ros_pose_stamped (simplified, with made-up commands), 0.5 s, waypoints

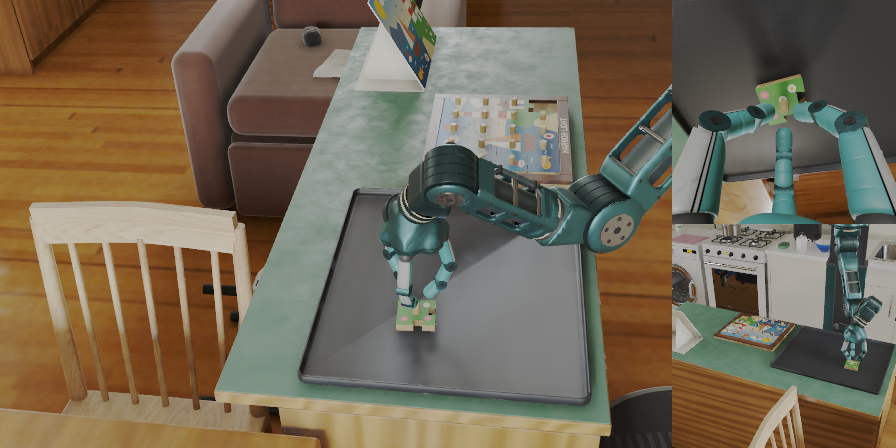R 566 102 58, 0 0 -100, -62 78 0, 22, tips 0 -19 152, 17 10 152, -17 10 152. Base. Camera 618 1096 879, 5 -82 -57, -100 0 -7
pose: {position: {x: 0.5655, y: 0.1024, z: 0.0577}, orientation: {x: -0.330, y: 0.944, z: 0.000, w: 0.001}}
gripper: {position: 0.0224}
thumb: {thumb_x: 0.0000, thumb_y: -0.0195, thumb_z: 0.1524}
index: {index_x: 0.0172, index_y: 0.0099, index_z: 0.1524}
middle: {middle_x: -0.0167, middle_y: 0.0096, middle_z: 0.1524}
base: {forward: 0.0000, left: 0.0000, turn_left: 0.000}

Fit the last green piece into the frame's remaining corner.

pose: {position: {x: 0.5654, y: 0.1026, z: 0.0429}, orientation: {x: -0.329, y: 0.944, z: 0.001, w: 0.002}}
gripper: {position: 0.0198}
thumb: {thumb_x: 0.0000, thumb_y: -0.0175, thumb_z: 0.1524}
index: {index_x: 0.0152, index_y: 0.0089, index_z: 0.1524}
middle: {middle_x: -0.0147, middle_y: 0.0086, middle_z: 0.1524}
